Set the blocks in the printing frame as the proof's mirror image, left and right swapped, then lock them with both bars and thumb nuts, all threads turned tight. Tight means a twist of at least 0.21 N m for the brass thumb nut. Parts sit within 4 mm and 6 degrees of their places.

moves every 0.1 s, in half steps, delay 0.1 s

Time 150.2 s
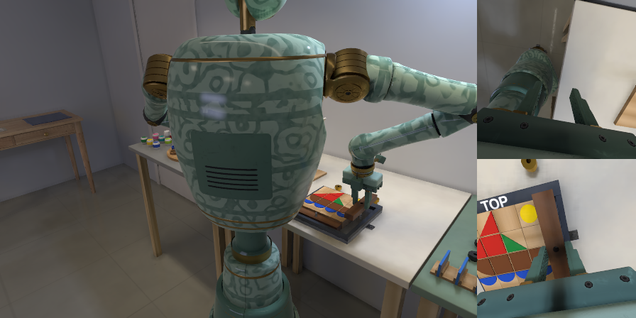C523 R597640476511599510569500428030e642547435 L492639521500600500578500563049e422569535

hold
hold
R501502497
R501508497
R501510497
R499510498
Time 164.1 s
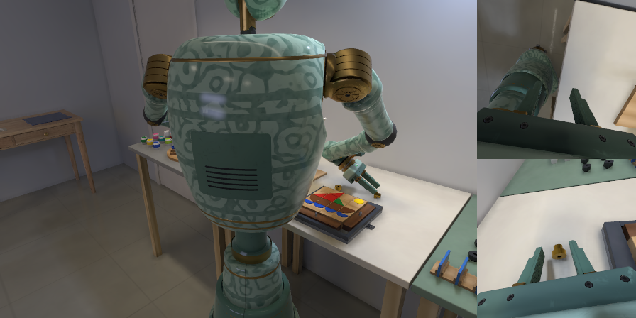C523 R628648518571553453444501417044e609579484 L492639521500600500578500563049e423569535

R498500496
hold
R499502498
R503508497498502501500
R506516493
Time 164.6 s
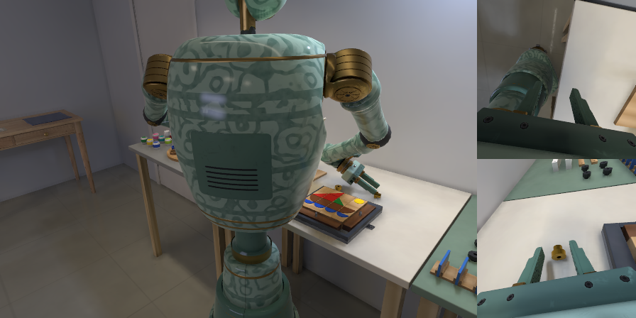C523 R628648517572550452444500417044e606580485 L492639521500600500578500563049e423569535

R504522494
R501526497
R500522500
R500516500500500500475
R499510498
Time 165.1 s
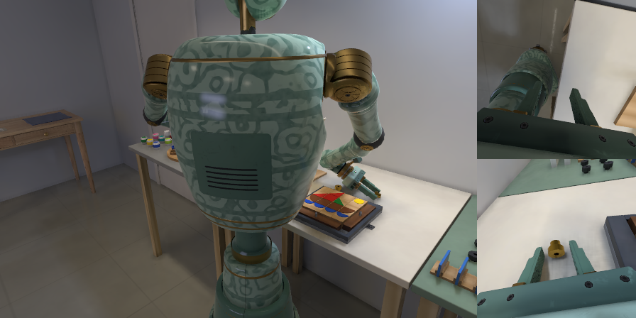C523 R629654517572550451444500417040e601582487 L492639521500600500578500563049e422569535

hold
hold
R498502496
R497494497
R497482499501502502490
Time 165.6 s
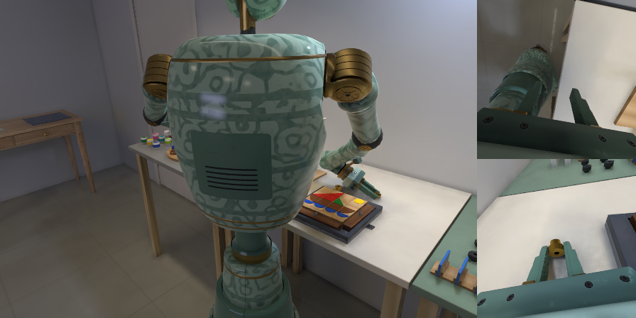C523 R629654517572550451444500417025e601582487 L492639521500600500578500563049e423569535

R502460499505502506500
R502448499508500514500
R499456498508496512500
R495470494506492508500
R490474487508482512500
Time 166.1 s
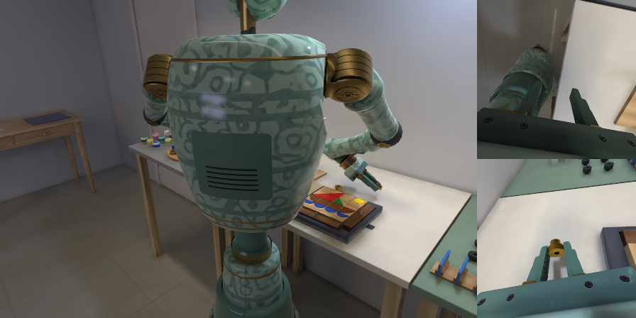C523 R629644516568559456446500416025e614578480 L492639521500600500578500563049e422569535

R484472479508474518500
R480476470510464526500
R474482463511456534500
R470488459510448542500
R464492455508440547500
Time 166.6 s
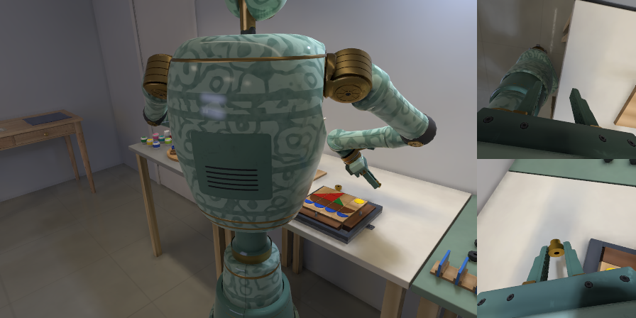C523 R622639508559580487480499402025e630570460 L492639521500600500578500563049e422569535

R460496452504436551500
R460498450496434553500
R460500450489434553500
R462500451484436551500
R462498451478436548500
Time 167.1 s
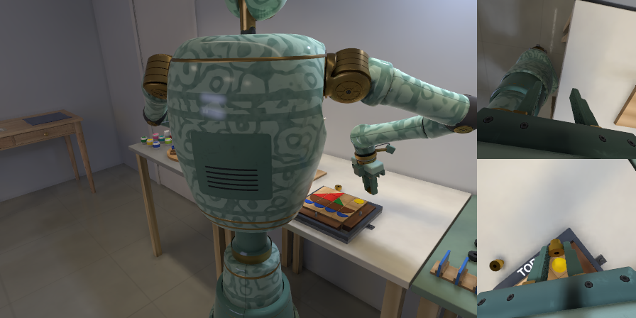C523 R612638494516599505540498408025e641551439 L492639521500600500577500563049e422569535

R461498450473434546500
R461500450467434544500
R462502451463436539500
R460504452460436532500
R463506453459440525500
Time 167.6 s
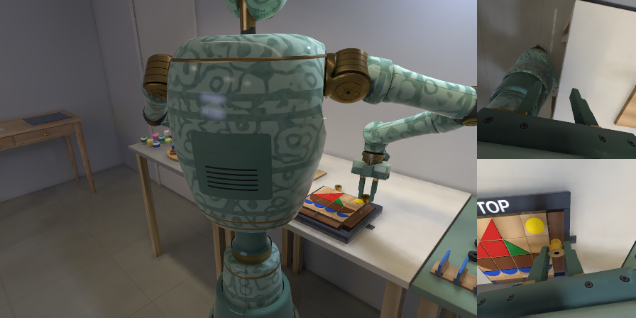C523 R601639480485595473586499449025e641551440 L492639521500600500578500563049e422569535

R473506464466454518500
R483504477476470511500
R491502491489484505500
R497502497496494502500
R499500498
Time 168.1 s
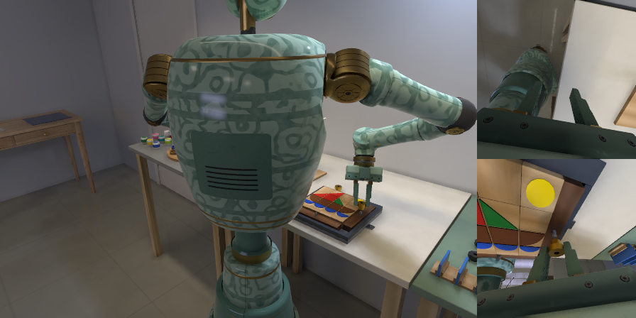C523 R597640475486587452596500472025e638558447 L492639521500600500578500563049e423569535

hold
R500500500
R500504500
R500510500e499500507
R500512500
R501510502
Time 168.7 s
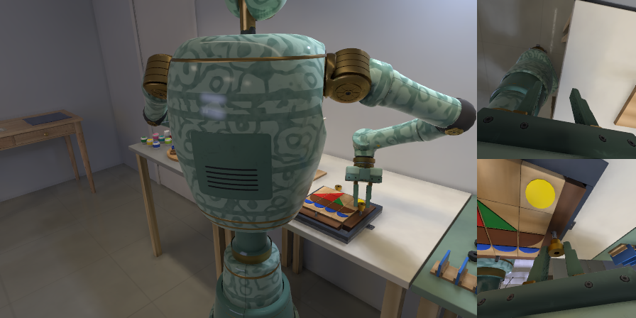C523 R597641475486587452596500472025e638558448 L492639521500600500578500563049e422569535

R500508500
R500508500
hold
hold
hold
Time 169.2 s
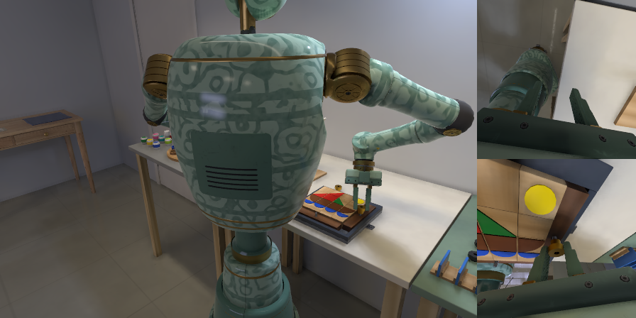C523 R597643475486587452596500472025e638559448 L492639521500600500578500563049e422569535

hold
R499504498
R499508498500508500500
R499506498500546500500
R498502501500588500500
R497500499499608498500
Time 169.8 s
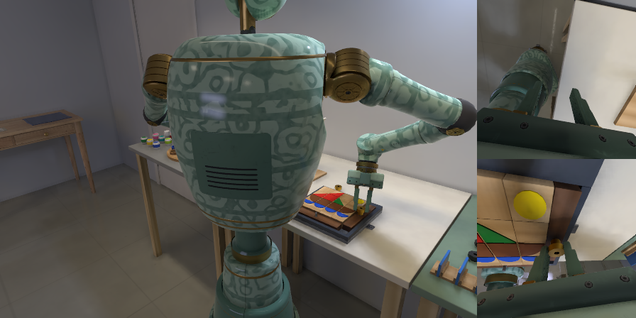C523 R597645475470587460581500441025e639556443 L492639521500600500578500563049e423569535

R498500501499610498500
R500500500497610499500
R500500500497602499513
R502500499497564499500
R502498499497522499500
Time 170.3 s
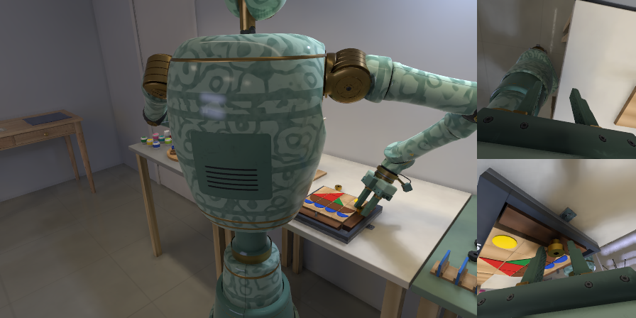C523 R597645476450587499504501400038e642544430 L492639521500600500577500563049e422569535

hold
R499500498498498496500
R498500496499498474500
R501498497500500452500
R502498499501500440500
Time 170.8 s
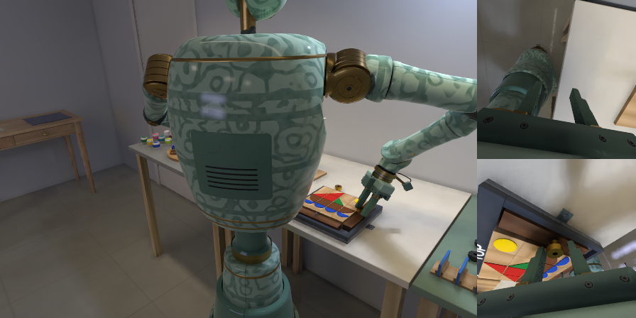C523 R597645475467594498503499400038e642544430 L492639521500600500578500563049e423569535

R501498502502502433481
R503496507501534449500
R502496499498578477500
R503498501499602494500
R502498499500610500500
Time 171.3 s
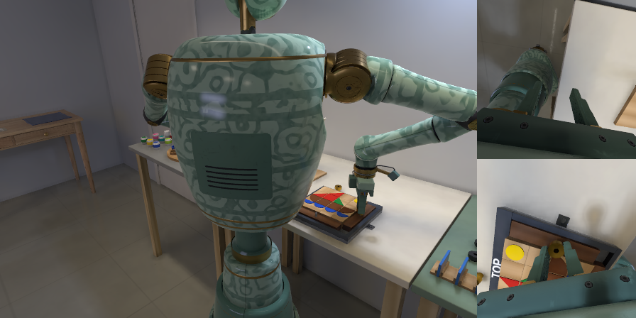C523 R597644476500600500466500406025e640550433 L492639521500600500578500563049e423569535

R502498499500610500490
R502498499500610500500
R504498498500610500500
R504498498500610500500
R504498498502610499500
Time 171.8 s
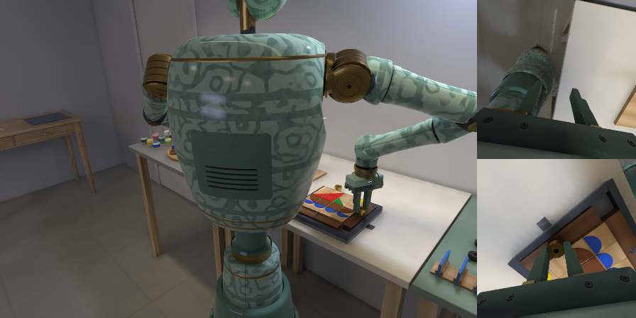C523 R597644476500600499402500481025e640551432 L492639521500600500578500563049e422569535

R504498498502610499500e502494499
R503498497500608500500
R503498497500608500500
R503498497500610500500
R503498497500610500500
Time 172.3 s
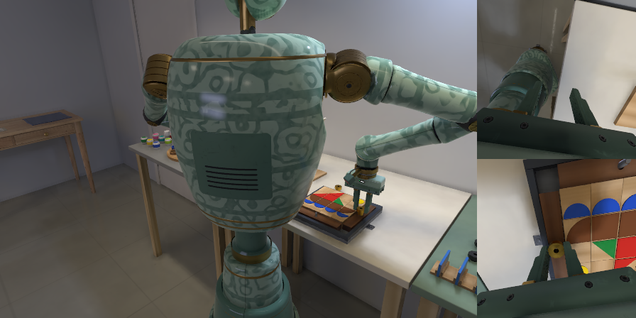C523 R598644476499600500433500574025e640551431 L492639521500600500577500563049e422569535

R503498497500610500500
R502498495500608500500
R500498496500576500500
R501498497500532500500
hold
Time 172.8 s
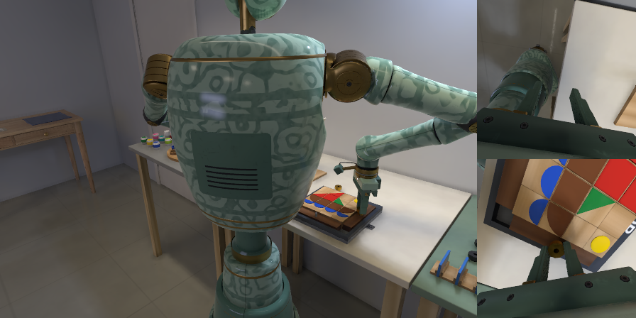C523 R598644476499600500513500599025e640551430 L492639521500600500578500563049e422569535

hold
R500500500
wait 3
R501498497500452500513
R502498499500402500500
R502498499500384500500
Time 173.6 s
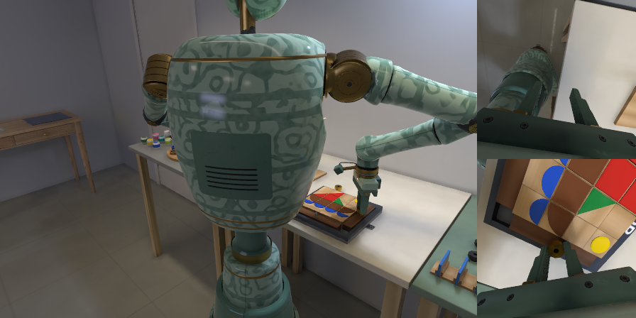C523 R598644476499600500499500600030e640551430 L492639521500600500578500563049e423569535

R500498500500384500500
R498498501500384500500
R498500501500384500500
R498500501500384500500
R498500501499382498500
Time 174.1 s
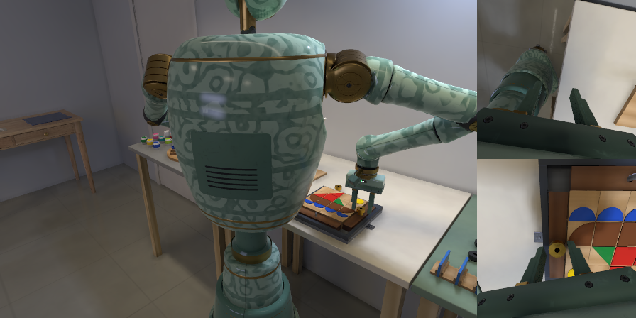C523 R598644476499600500411499545038e640551431 L492639521500600500578500563049e422569535

R497500499499382498500
R497500499498384501500
R497498499498384501500
R497498499500384500500
R500500500500382500500
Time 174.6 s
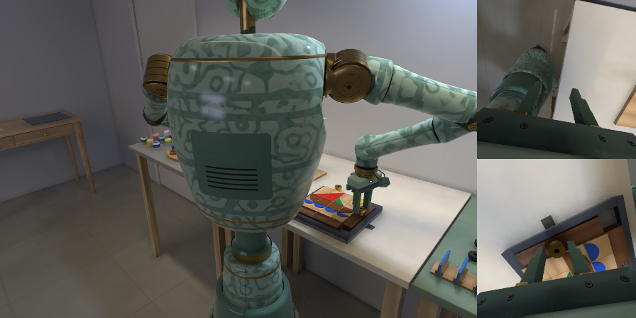C523 R597644476500600499419499441038e640551432 L492639521500600500578500563049e422569535

R499500498500384500500
R499500498500384500500
R499498498500384500500
R500498500500384500500
R499500498500384500500
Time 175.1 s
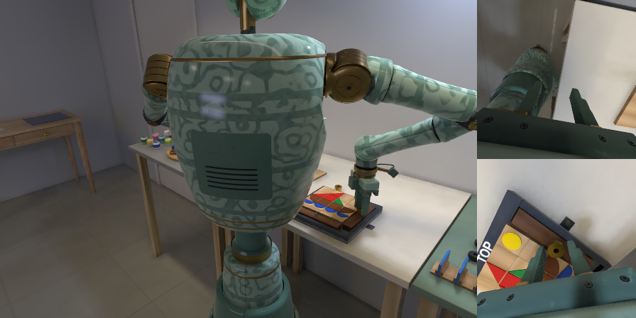C523 R597644476500600500527500404038e640550433 L492639521500600500578500563049e422569535

R501500497500384500500
R502498499500384500500
R501500497500384500500
R501500497500384500500
R502498499500382500500
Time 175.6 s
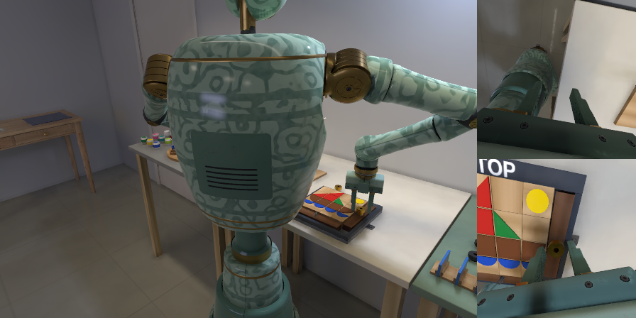C523 R597644475500600500598500480038e641549433 L492639521500600500578500563049e422569535

R502498499500384500500e501494511
R500500500500384500500
R501500502500400500481
R500500500500482500500
R499500498500568500500
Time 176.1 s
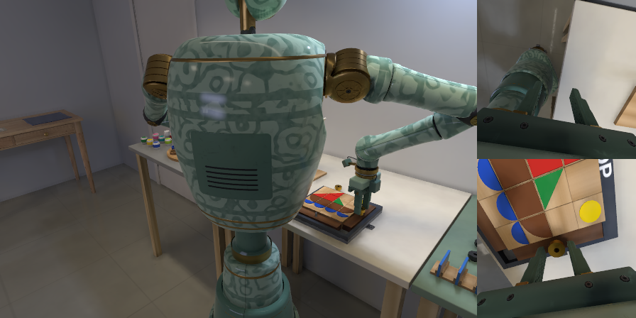C523 R598644476500600501573500569025e641548434 L492639521500600500578500563049e422569535

R499500498500608500500
R497500499500616500500
R497500499500616500500
R498500501500616500490
R498500501500616500500
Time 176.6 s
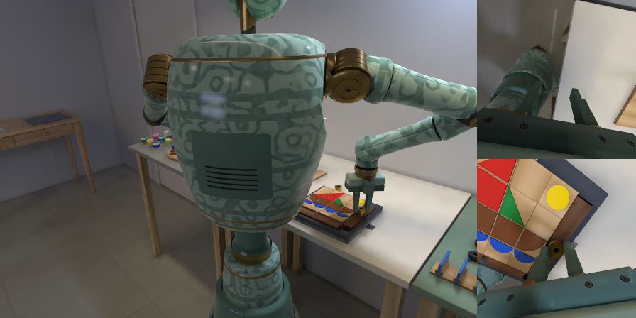C523 R597644476500600500599500486025e641549434 L492639521500600500578500563049e422569535

R498500501500618500500
R500500500500618500500
R500500500502616499500
R501500502500616500500
R501500502500618500500
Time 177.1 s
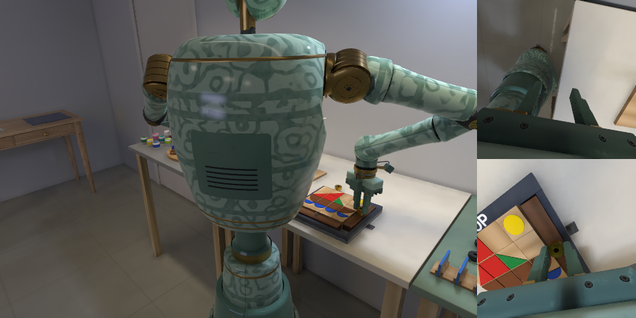C523 R597644476500600500533500405025e640550433 L492639521500600500578500563049e422569535

R503500501501618497500
R503500501499616498500
R503500501500616500500
R503500501502618499500
R504500498502616499500
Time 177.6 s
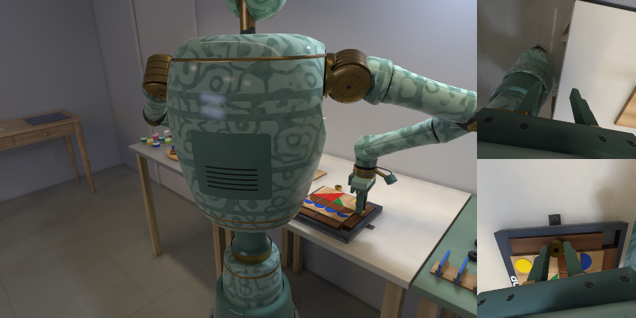C523 R597644476500600500430499428025e640551432 L492639521500600500578500563049e422569535

R504500498500616500500
R504500498500616500500
R504500498499616498500e503496501
R503500497499616498500
R503500497500616500500
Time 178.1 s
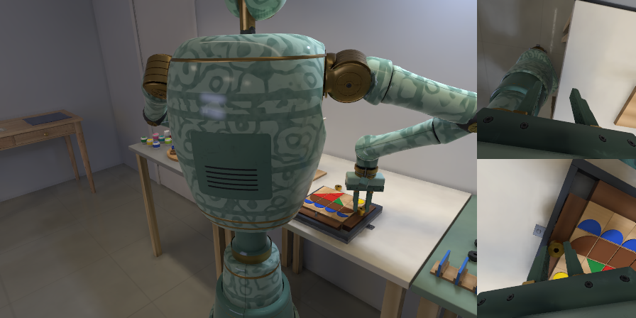C523 R598644476499600500408499540025e640551431 L492639521500600500578500563049e422569535

R503500497500618500500
R503500497499616498500
R500500496499616498500
R500500496500610500500
R500500496500568500500
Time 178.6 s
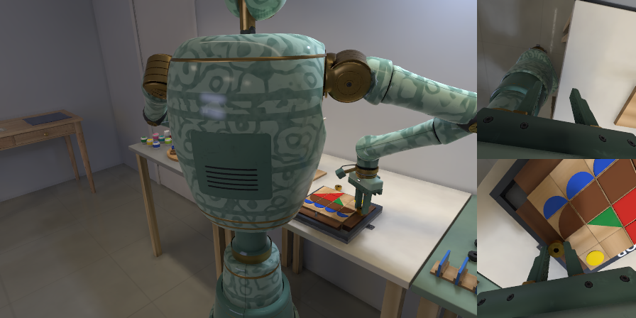C523 R598644476499600500483500599025e640551430 L492639521500600500578500563049e422569535

R501500497499524498500
hold
hold
R501500497500450500513
R502500499500402500500
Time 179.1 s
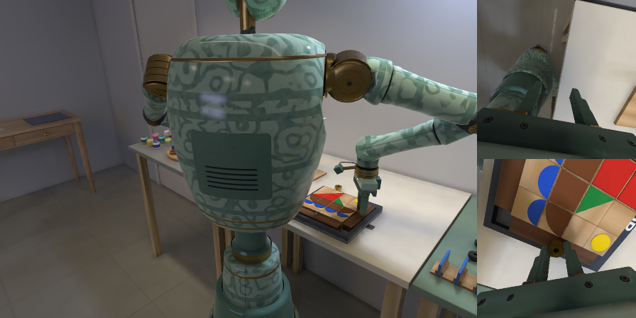C523 R598644476500600500514500599025e640552430 L492639521500600500578500563049e422569535

R500498500500384500500
R498498501500382500500
R496500502499384498500
R499500503499384498500
R498498501498384501500
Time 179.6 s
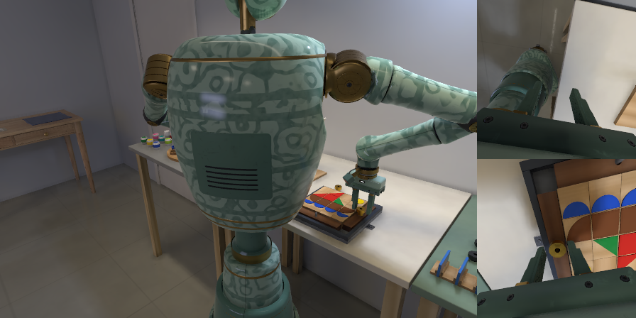C523 R598645476500600500422500563038e640551431 L492639521500600500578500563049e423569535

R498498501498384501500
R498500501500384500500
R497500499500384500500
R497500499500384500500
R500500500500384500500
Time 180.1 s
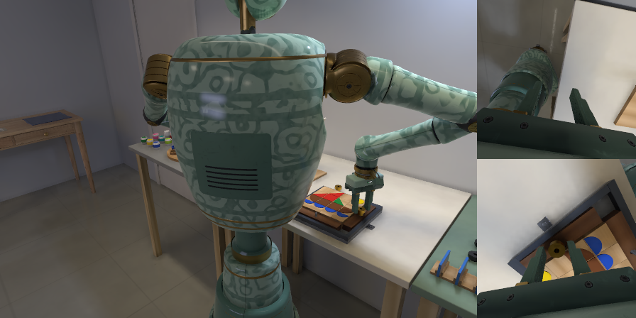C523 R597644476500600500408500460038e640551432 L492639521500600500578500563049e422569535

R499498498500384500500
R499498498500384500500
R499500498500384500500
R499500498499384498500
R499500498499384498500
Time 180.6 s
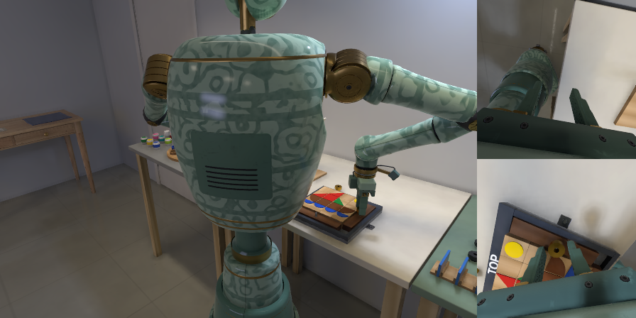C523 R597645476500600500505500400038e640551433 L492639521500600500578500563049e422569535

R500498500500384500500
R501498497498384501500e503490507
R501500497498382501500
R502500499500384500500
R499500498500384500500
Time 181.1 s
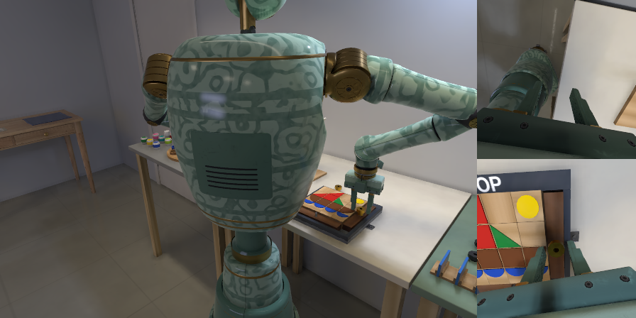C523 R597644476500600500591500460038e641549434 L492639521500600500578500563049e423569535

R500498500500384500500
R502498499500382500500
R502500499500384500500
R502500499498400501481
R500500500498480501500
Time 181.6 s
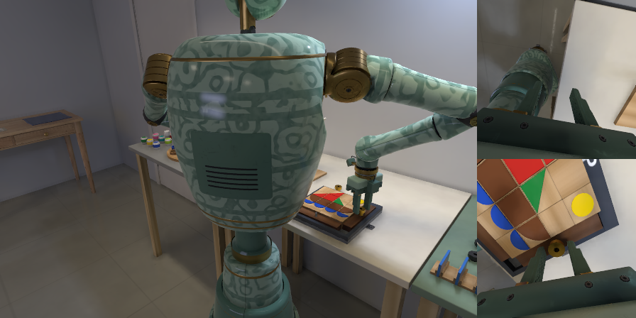C523 R598644475500600501579500562036e641548434 L492639521500600500578500563049e423569535

R497500499500568500500
R497500499502610499500
R497500499500618500500
R498500501500618500490
R498500501502616499500
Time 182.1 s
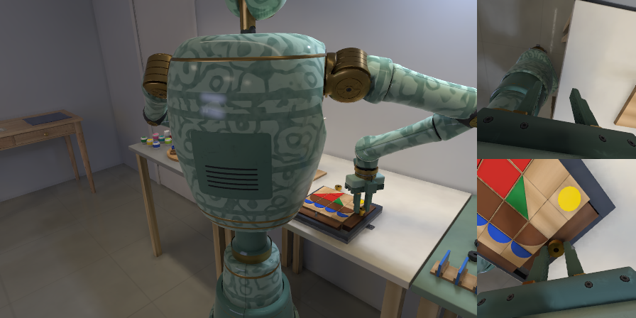C523 R597645475500600500600500497025e641549434 L492639521500600500578500563049e423569535

R498500501502616499500
R499500503500616500500
R499500503500616500500
R501500502502616499500
R501500502502616499500
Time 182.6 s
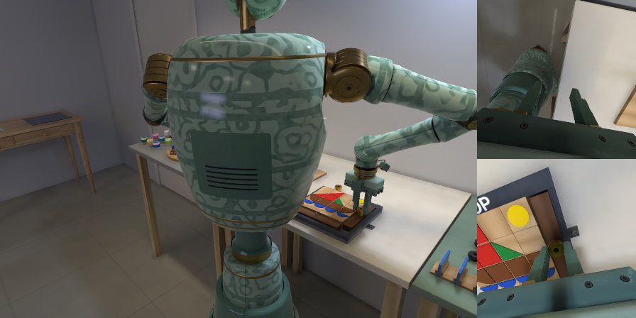C523 R597645476500600500552500415025e640550433 L492639521500600500578500563049e423569535

R501500502502616499500
R503500501500616500500e502498504
R503500501500618500500
R503500501499616498500
R504500500499616498500
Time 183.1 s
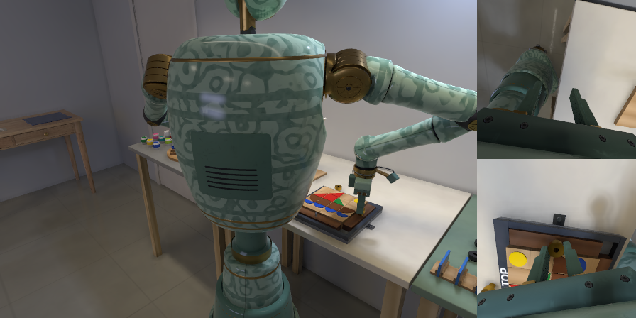C523 R597645476500600500438499421025e640551433 L492639521500600500577500563049e422569535

R504500498502616499500
R504500498502616499500
R504500498499616498500
R503500497499616498500
R503500497500618500500
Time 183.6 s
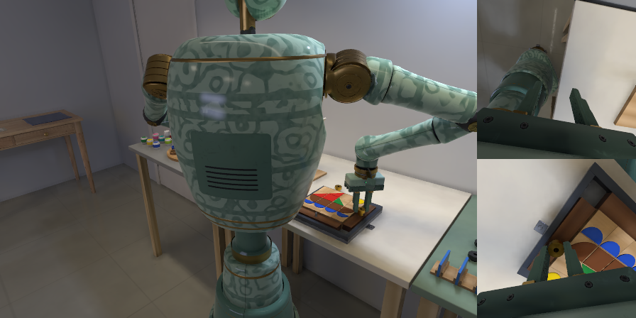C523 R598645477500600500400500508025e640551432 L492639521500600500577500563049e422569535

R503500497500618500500
R503500497500616500500
R500500496500616500500
R500500496500616500500
R500500496500610500500
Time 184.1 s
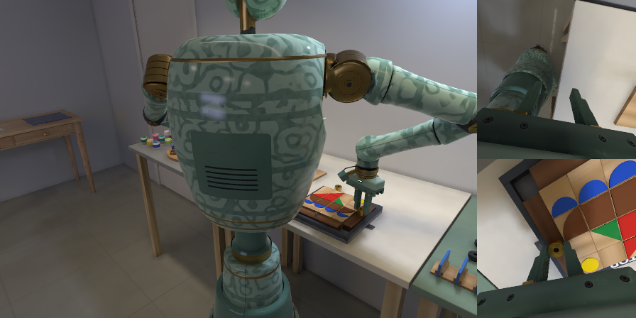C523 R598645476499600500472500596025e640552430 L492639521500600500578500563049e422569535

R500500496499568498500
R499498498499524498500
hold
hold
hold
